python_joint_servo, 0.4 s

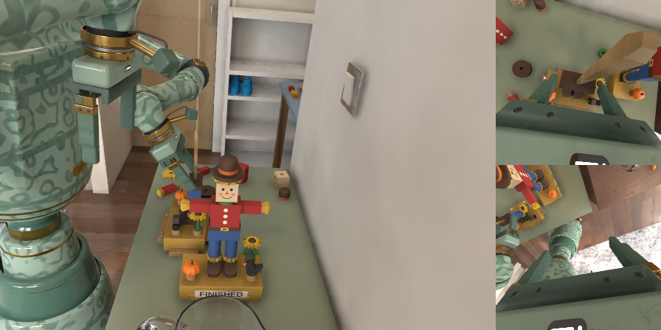R joints 125 57 -94 121 -107 126 -159, 361 -243 394, -9 0 -100, 0 -100 0, 110. L joints 74 19 -94 123 83 -132 -23, 410 47 165, 54 9 -84, 16 -99 0, 76. Torso joints 339. Base. Camera 604 -717 635, -7 88 -48, 99 12 8
right.servo_j([2.174, 0.999, -1.643, 2.110, -1.861, 2.191, -2.768])
right.gripper.move(0.110)
left.servo_j([1.289, 0.329, -1.636, 2.144, 1.448, -2.310, -0.394])
left.gripper.move(0.076)
torso.move(0.339)
base.move(0.000, 0.000, 0.000)

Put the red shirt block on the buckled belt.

left.servo_j([1.350, 0.315, -1.650, 2.201, 1.566, -2.379, -0.278])
